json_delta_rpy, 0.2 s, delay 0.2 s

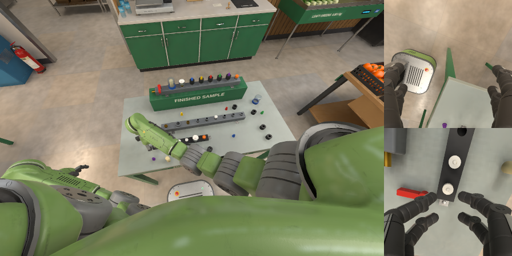R 426 183 892, 0 0 -100, -97 -26 0, 31, tips 18 -24 146, 18 23 147, -18 23 147, -18 -23 147. L 248 492 968, 0 0 -100, 94 33 0, 126, tips 18 74 147, 18 -74 147, -18 -74 147, -18 74 147. Base. Head -10 62. Camera 96 -9 1642, 46 -9 -88, -18 -98 0

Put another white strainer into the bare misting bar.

{"right": {"position": {"x": 0.1, "y": 0.1, "z": -12.0}}}
